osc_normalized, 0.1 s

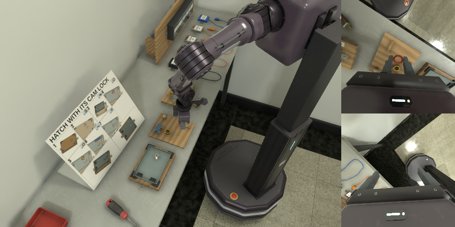R 374 -399 1037, 0 0 -100, -100 0 0, 110. L 167 429 933, 0 0 -100, -82 57 0, 28. Base. Camera -464 971 2025, 51 -38 -78, -60 -80 1

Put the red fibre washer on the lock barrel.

[0.000, 0.000, 0.000, 0.000, 0.000, 0.000, -1.00, -0.034, 0.125, -0.003, -0.001, -0.001, 0.233, 0.53, 0.000, 0.000, 0.000]
